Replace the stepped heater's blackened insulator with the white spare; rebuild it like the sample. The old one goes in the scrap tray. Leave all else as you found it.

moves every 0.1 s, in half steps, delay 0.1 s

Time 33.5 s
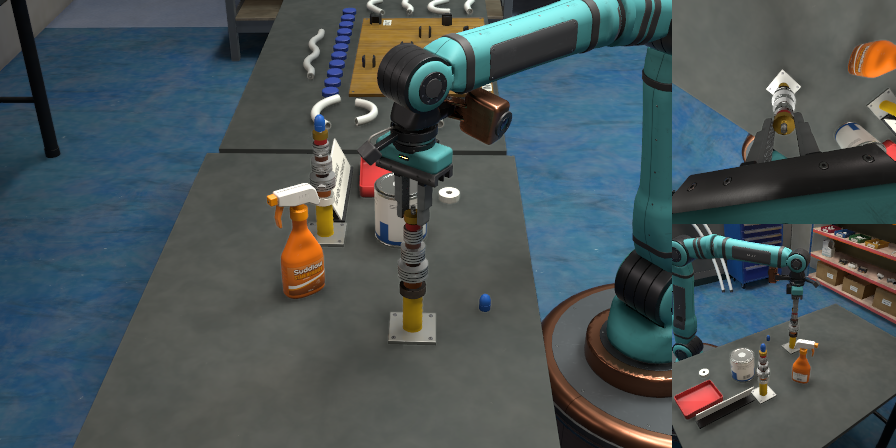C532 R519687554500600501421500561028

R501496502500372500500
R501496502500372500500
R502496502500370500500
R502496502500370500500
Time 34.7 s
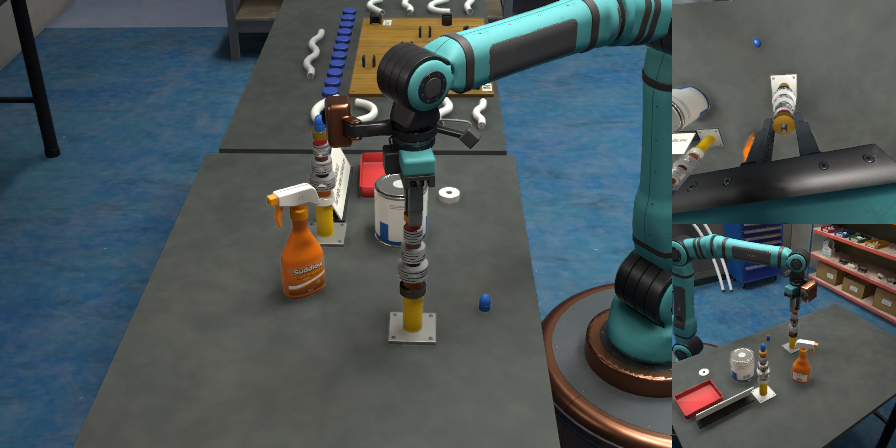C532 R519687554500600500519500402028

R501494503498370499500
R502494501498372499500
R501494501500372500500
R501494502498372501500
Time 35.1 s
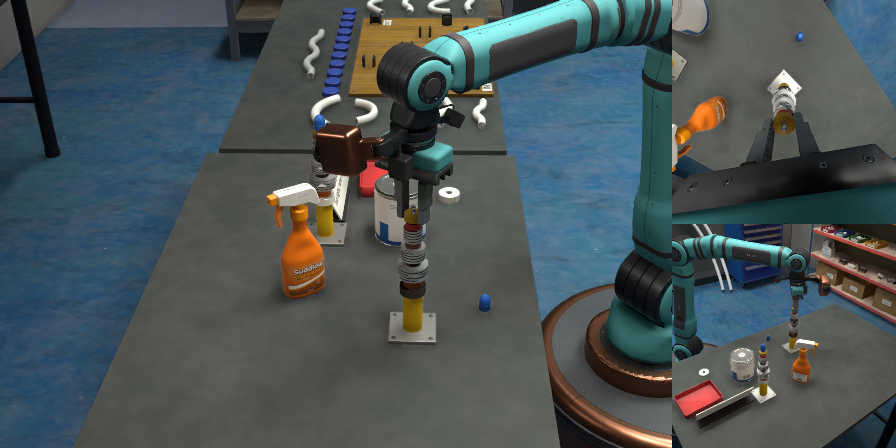C532 R519687554500600500585500448028

R501494502498372501500
R502492502500372498500
R502492502500370500500
R501492502498370499500
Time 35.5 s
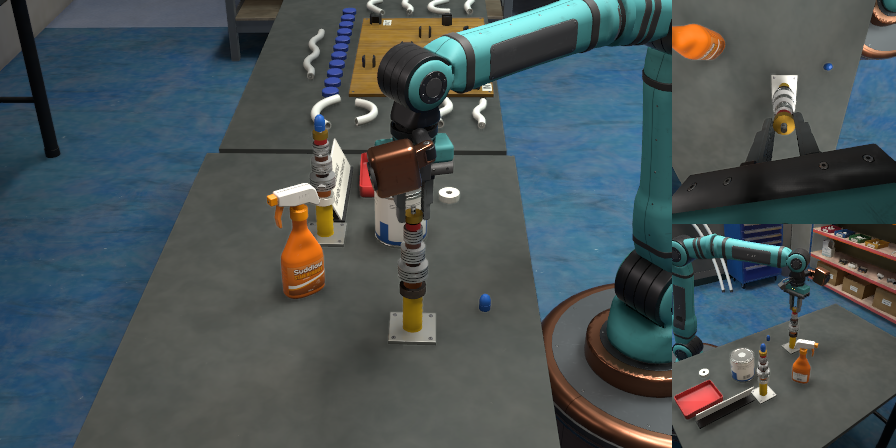C532 R519687554500600500596500526028

R502492501498372499500
R502492501500372500500
R501492502500372500500
R501492502500370500500
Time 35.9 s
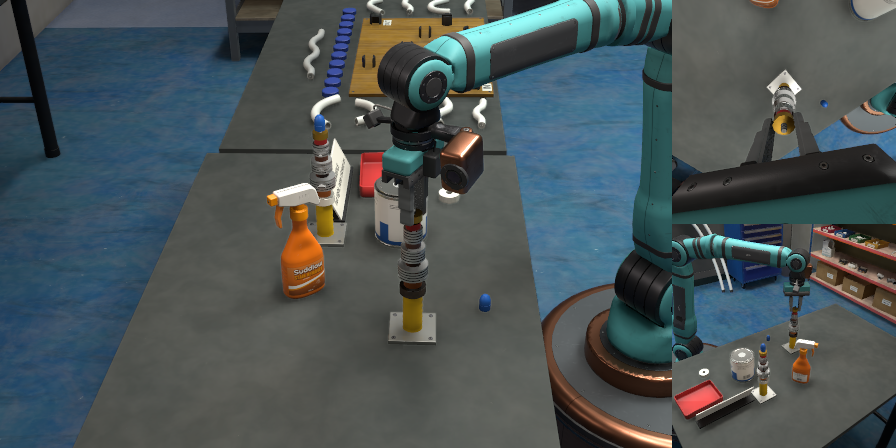C532 R519687554500600500546500589028

R502492501500378500500
R502492502500416500500
hold
hold
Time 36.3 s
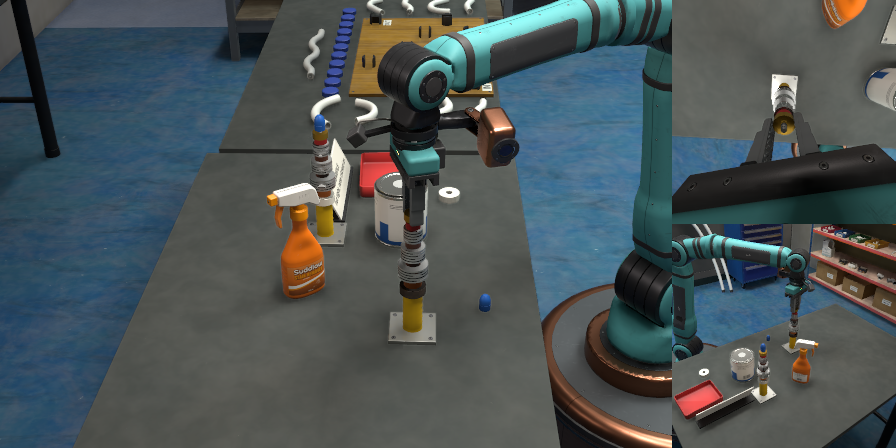C532 R519687554500600500474500597028

hold
hold
R501492503500506500512
R501492503500520500500
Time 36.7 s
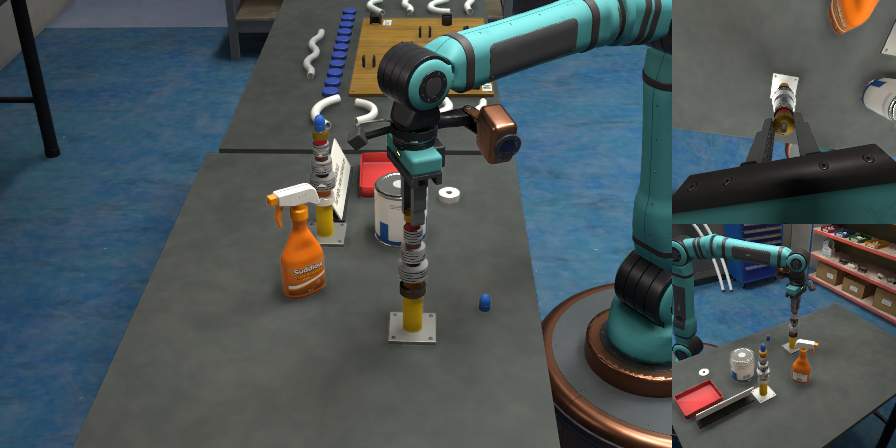C532 R519687554500600500470500596030

R501496503500558500500
R501500502500596500500
R502498502500622500500
R502498502500630500500
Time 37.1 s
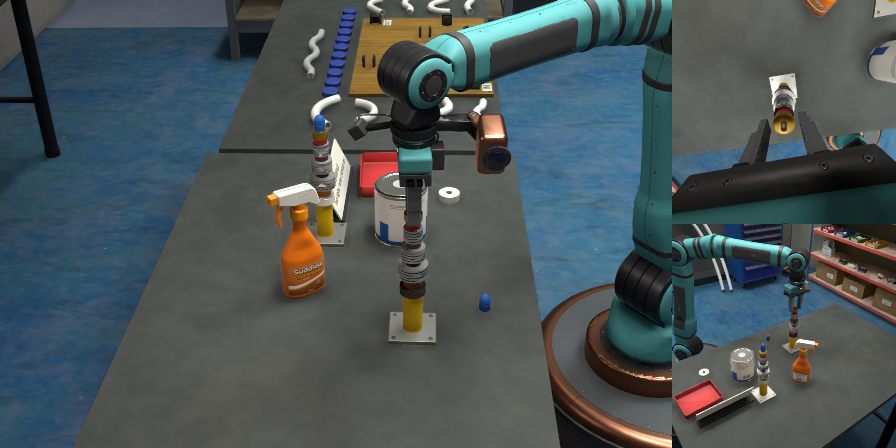C532 R519686554500600500511500599040

R500498502500632500500
R501498502498630501500
R501498502498630501500
R503498503499630501500
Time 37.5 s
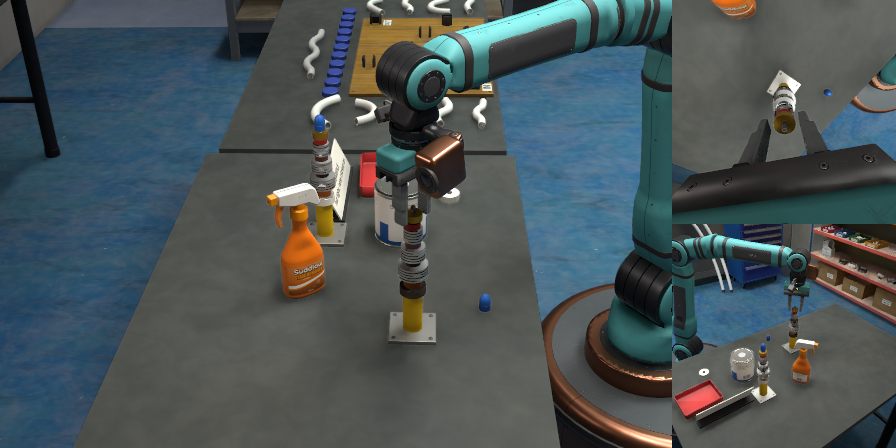C532 R518686554500600500581499558040

R503498502499632502500
R501498503499632502500
R502496502500632500500
R502498502500630500500
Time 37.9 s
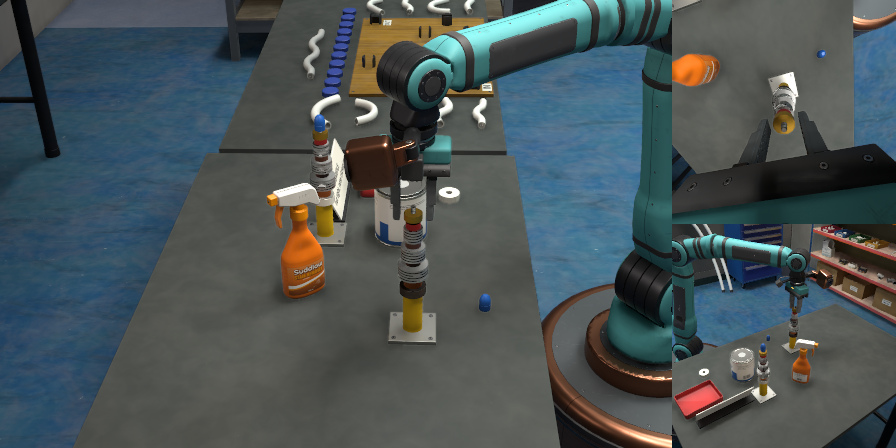C532 R519686554500600500598500478040

R503498501500630500500
R502498503501630502500
R501498501501630501500
R500498503502630501500
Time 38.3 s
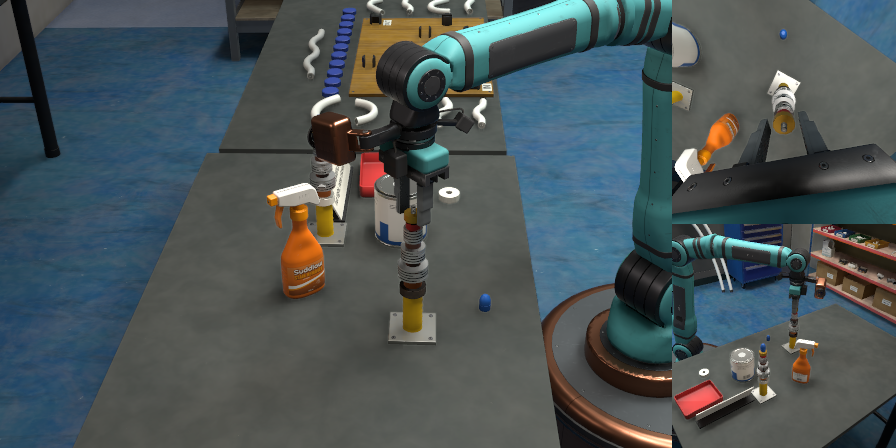C532 R519686554500600500550499413040

R502498501500632500500
R502498502500632500500
R502498502500632500500
R502498502502630500500
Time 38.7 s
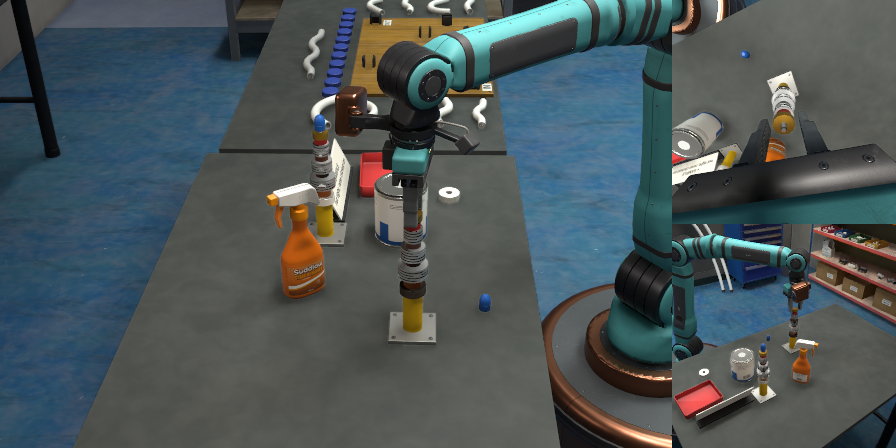C532 R519687554500600499468499405040

R501498502502630499500
R501498502502630499500
R502498504500630500500
R503498504500630500500
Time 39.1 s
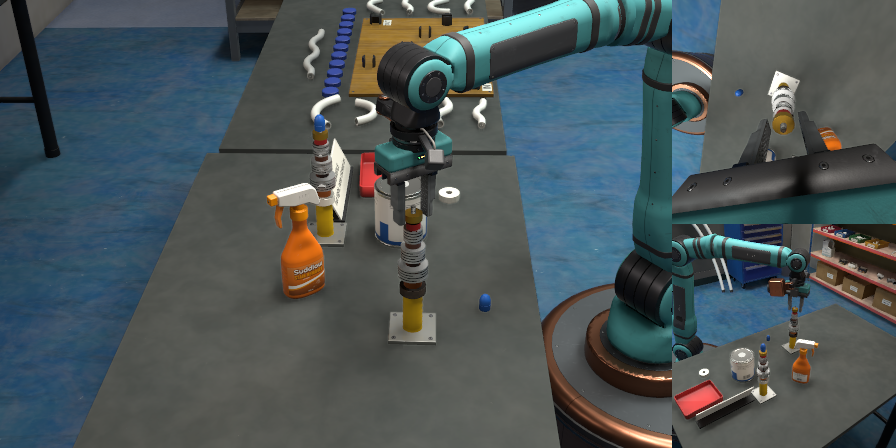C532 R519687554500600500409500460040

R503496503500632500500
R502498502500628498500
R502498502500612498500
R501498502500588500460
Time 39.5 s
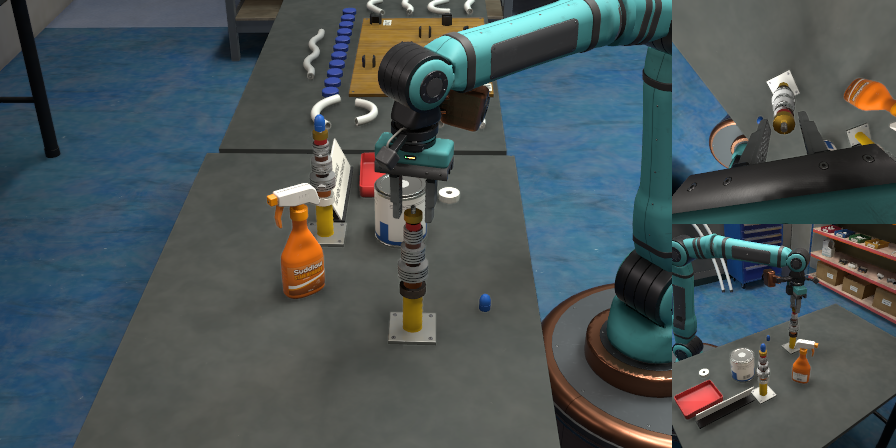C532 R519687554500600501408500540040

R501496502498554501500
R501496502498520501500
R501496501499464499500
R501496501500414500500
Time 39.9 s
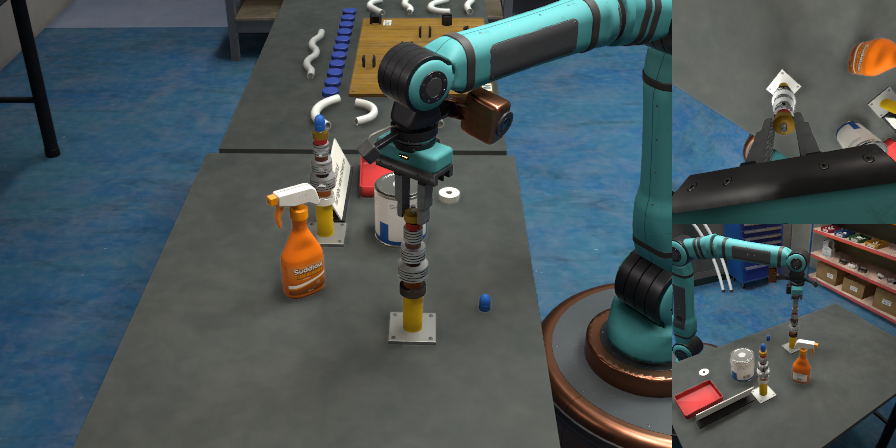C532 R519687554500600500424499565028

R501496502500382500500
R501496502500372500500
R501496502500372500500
R502496502500372500500
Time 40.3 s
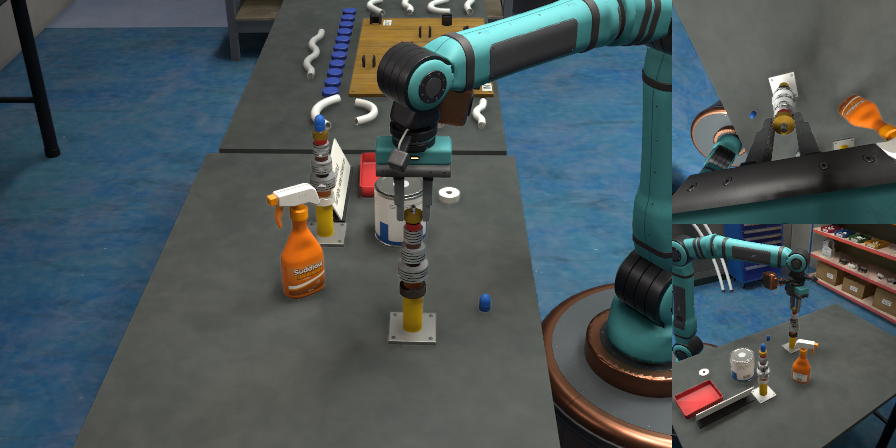C532 R519687554500600500400500499028

R502494502500372500500
R501494503500372500500
R501496503499372502500
R501496501499372501500
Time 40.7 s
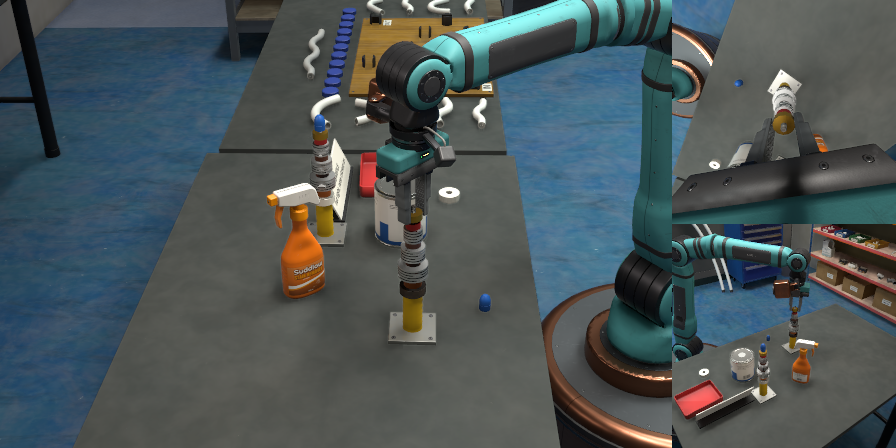C532 R519686554501600501433501426028

R501496502498372501500
R503496501498372501500
R502496502498372500500
R502496502498372500500
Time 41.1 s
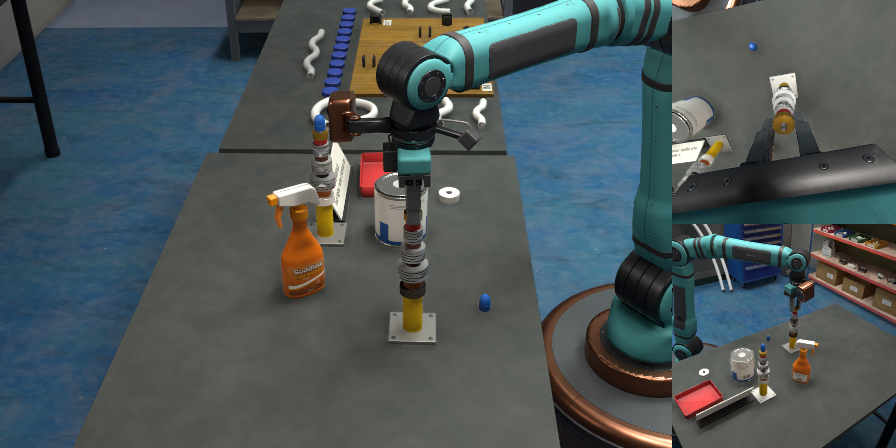C532 R519686554500600500508500400028

R502496502498372500500
R501496503500372500500
R502496504499372502500
R503496503499380501500
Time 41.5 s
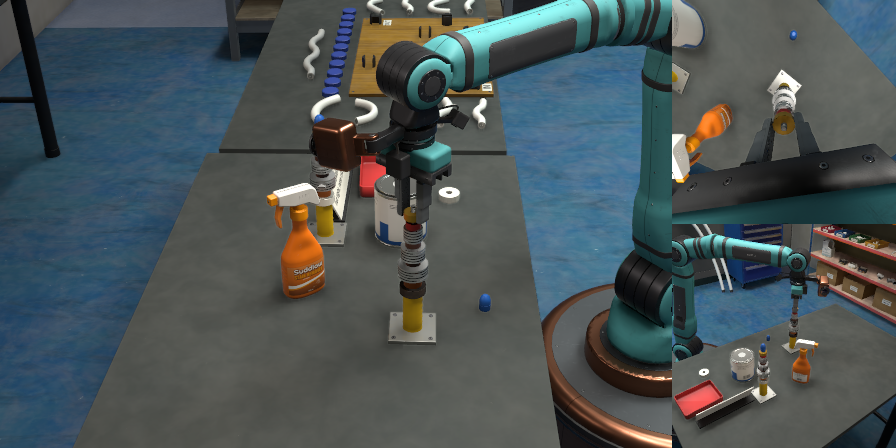C532 R519686554500600501578500438028

R502496503497418499500
R501496502499460498500
hold
hold
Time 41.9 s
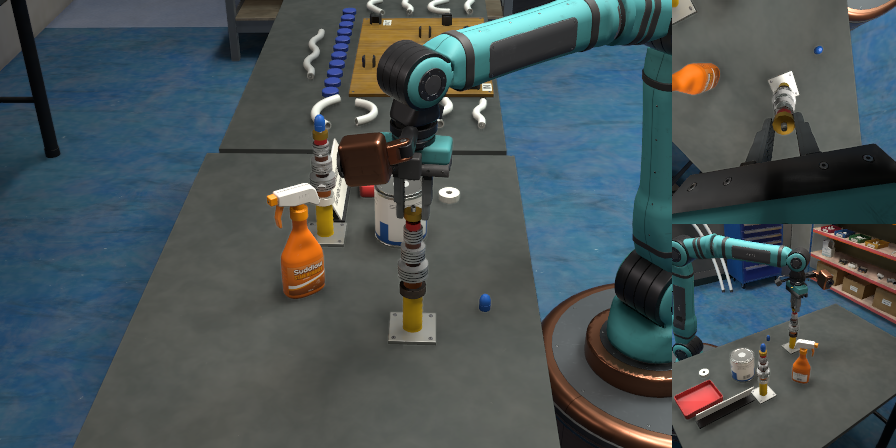C532 R519686554500600500598500480028

hold
R502480502
R502464502
R502448502
R503446506
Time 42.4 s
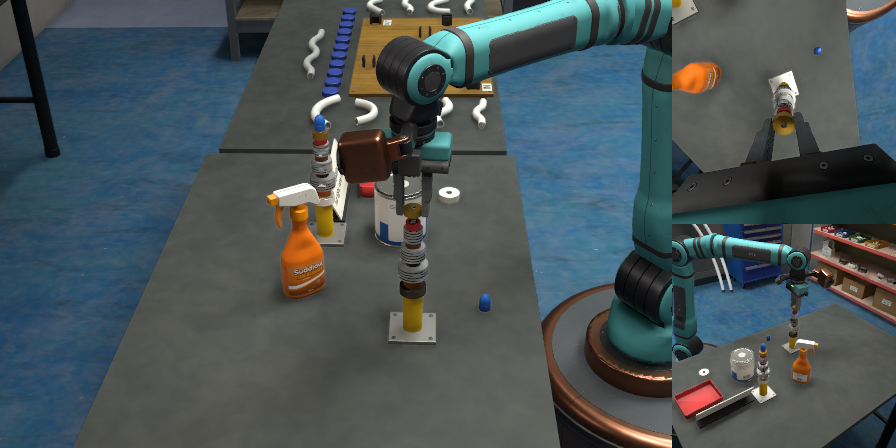C532 R519683554500600500598500480028

R507460515500502500500
R512482530500506500500
R521512555500514500500
R528536576500522500500
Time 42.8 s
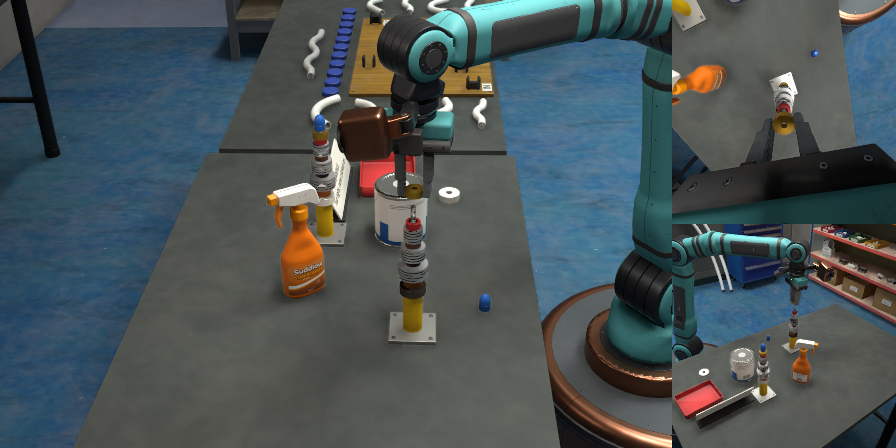C532 R519677556500600500598500479028

R532562585500528500500
R534578584501530502500
R529594568501528502500
R529604555500526500500
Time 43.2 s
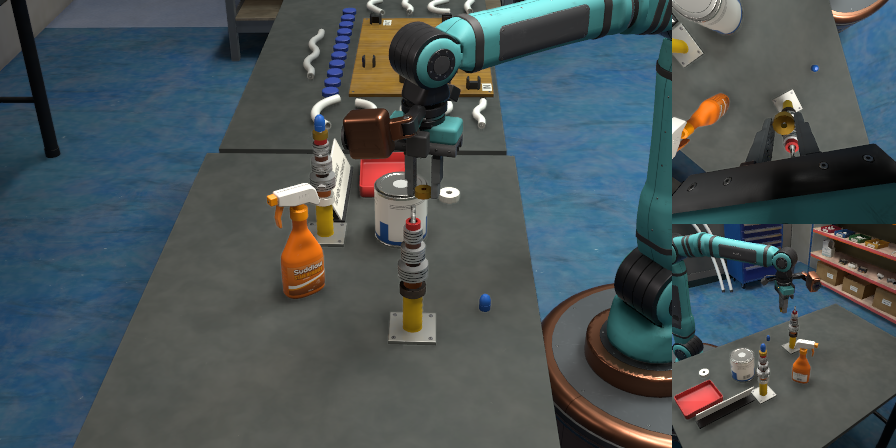C532 R525687570500600500593499463028

R527612545500526500500
R528612546500528500500
R528608551501528502500
R529604555500528500500
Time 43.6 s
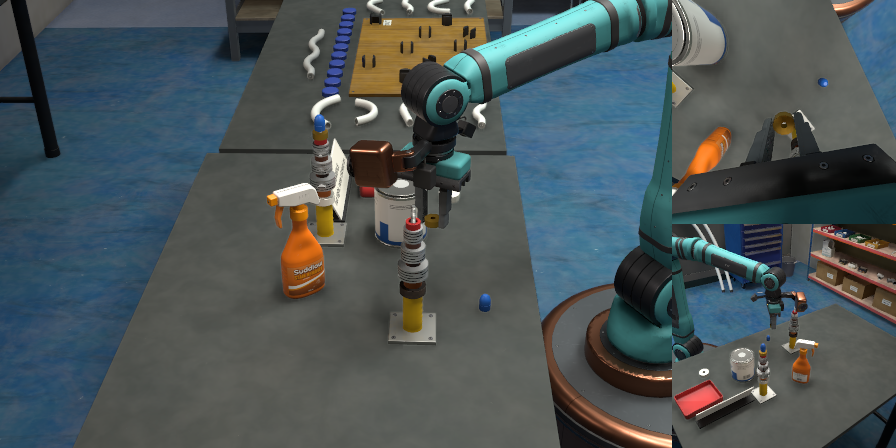C532 R529707579500600500585499448028

R529606556500528500500
R526606551500528500500
R517602536501520502500
R509590522501512501500
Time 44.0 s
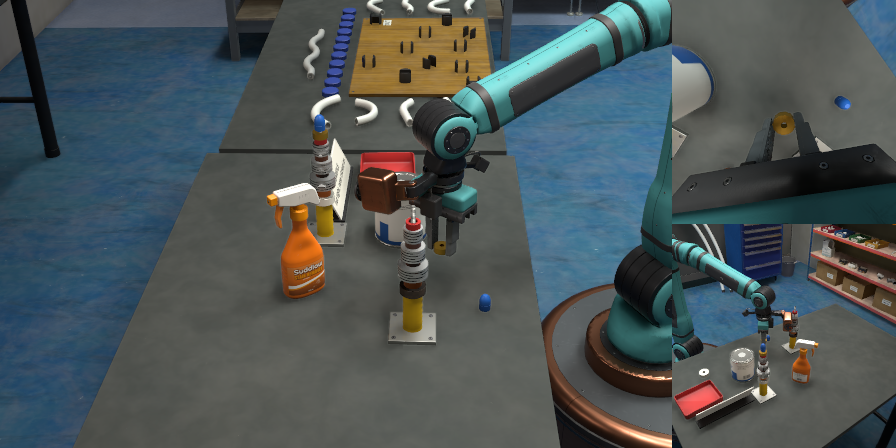C532 R534727589500600499574499433028

R506566509
R503542503
R501518501500500500500
hold
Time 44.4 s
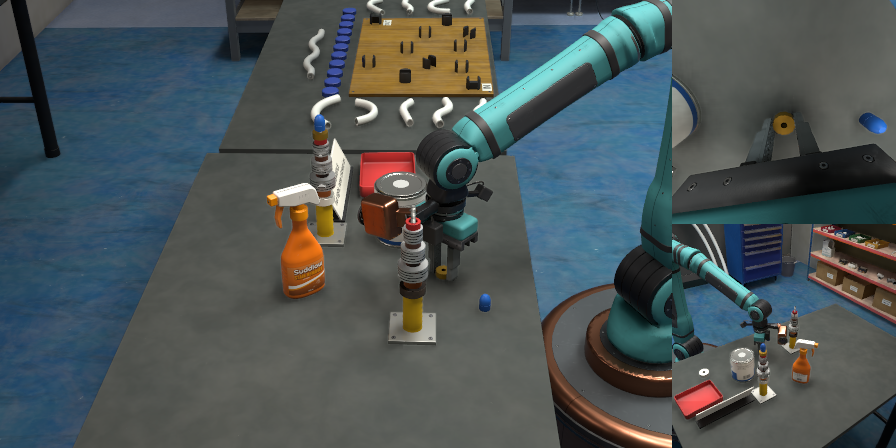C532 R535741591500600500571500429028

hold
R501500501500500500530
hold
hold
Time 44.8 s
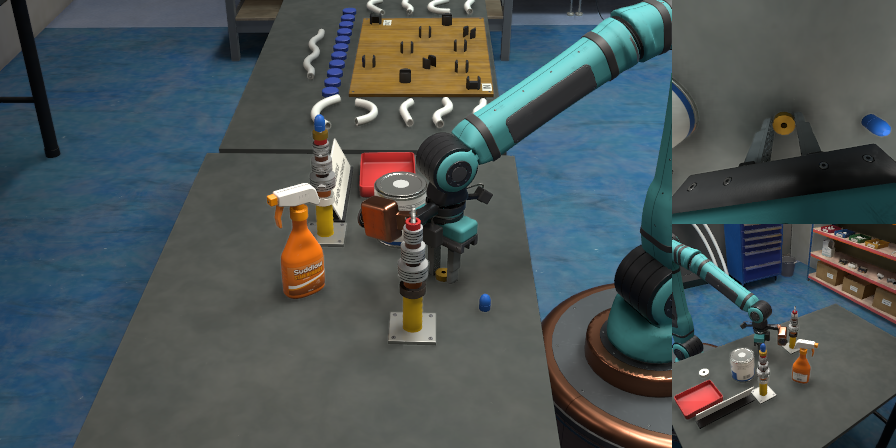C532 R535742592500600500571500429040

hold
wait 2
R503482500
R501464499499500501520
R500448497494502506500
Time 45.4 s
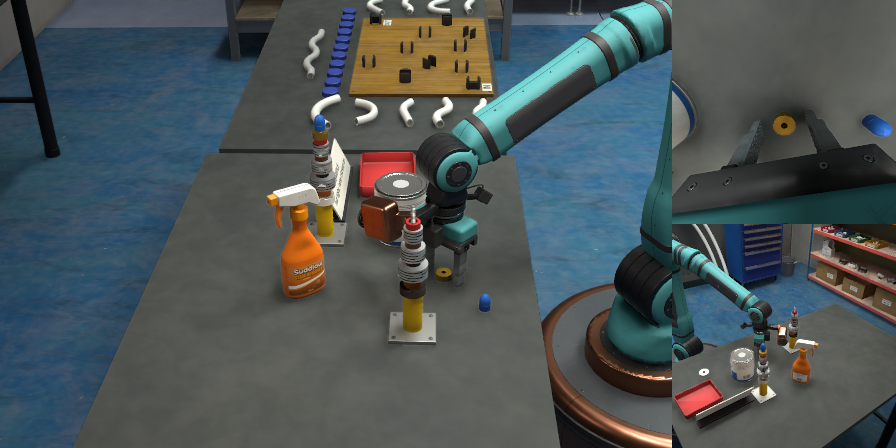C532 R535741592500600500571500429058

R499442493489506511500
R496440483483508517500
R495440474478510524500
R495446463474510527500
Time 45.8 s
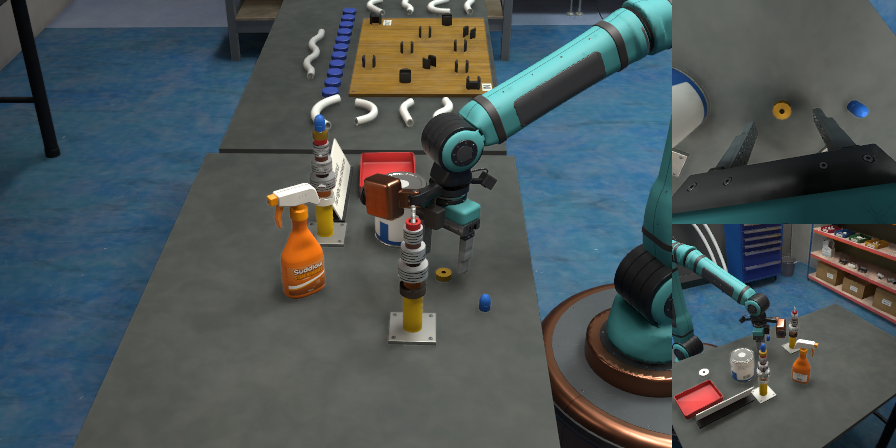C532 R535732590494600494569500427078

R496450455473510530500
R498456448473508531500
R500458444473508532500
R504458445474506533500
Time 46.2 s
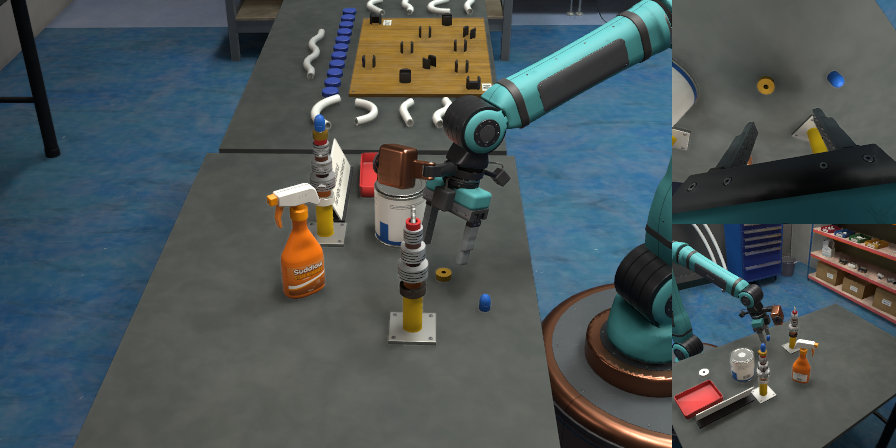C532 R534723582476595480564500423078

R504458445474506533500
R500458443473506534500
R494464442474508533500
R483468444475510534500
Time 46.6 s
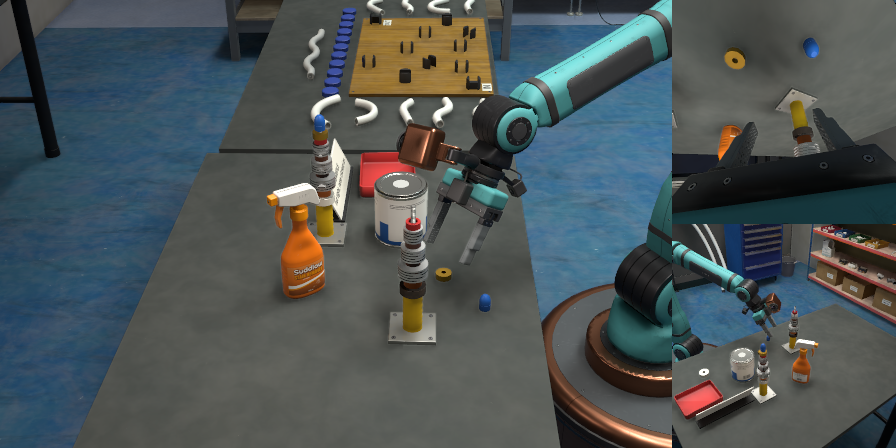C532 R534715572456583467561500420078

R473474445477510533500
R463482450481510527500
R457488455485508522500
R452496460491504514500
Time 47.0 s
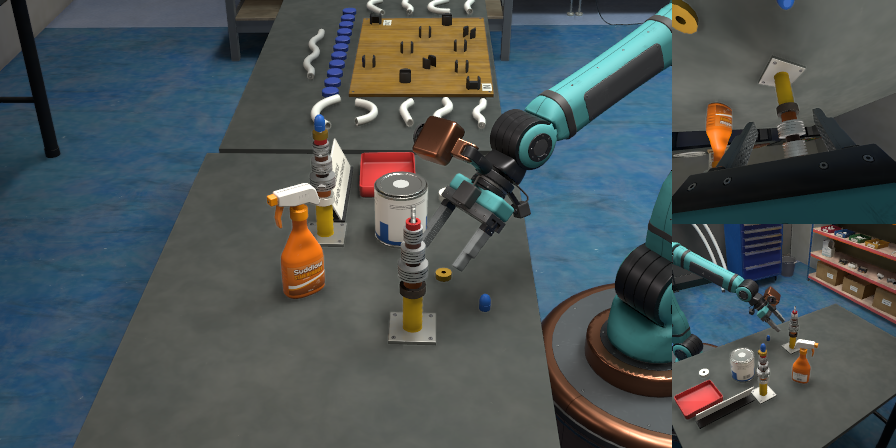C532 R529711562438567459555500417078

R448500464
R449502469
R458502474
R476500484
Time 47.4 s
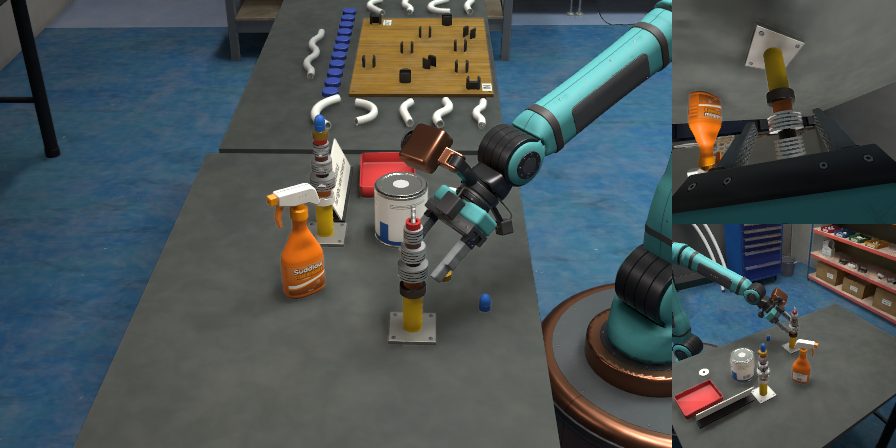C532 R520711555434562458554500416078

hold
hold
hold
R501498501499500501460
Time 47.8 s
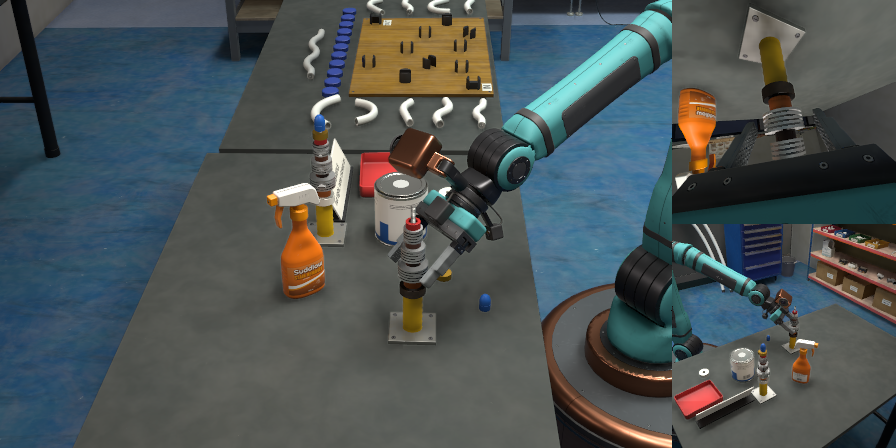C532 R516711552434562458554500416078

R501498501499500501460
R501498501500500500460
R501498501500500500460
R501498501500500500490
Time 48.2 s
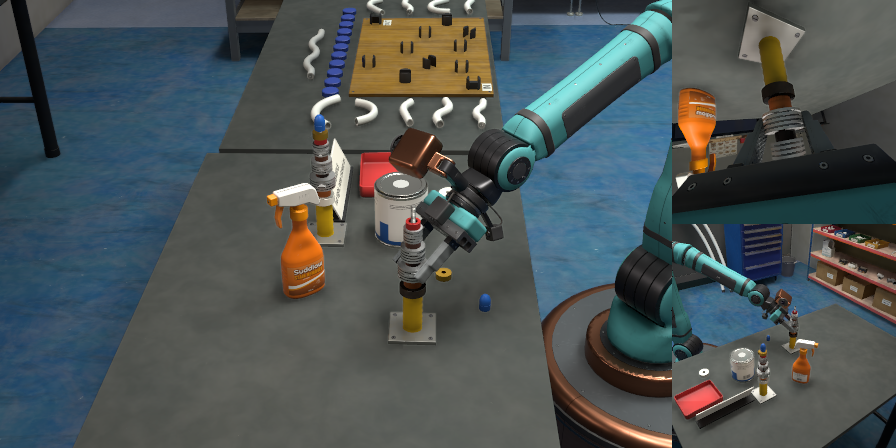C532 R516711552433561458554500416048

R501498501500500500490
R501498501500500500490
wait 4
R501486501
R501472501
R501448501
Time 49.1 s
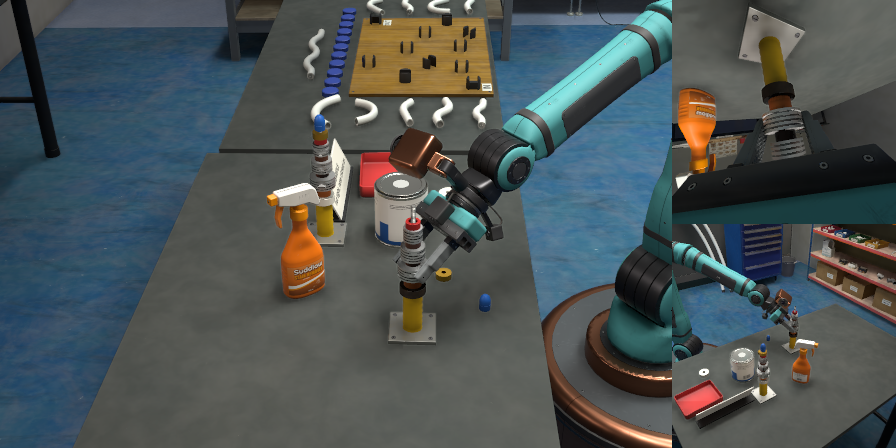C532 R516711552434562458554500416048

R503430503
R503416503
R503406503
R501402501
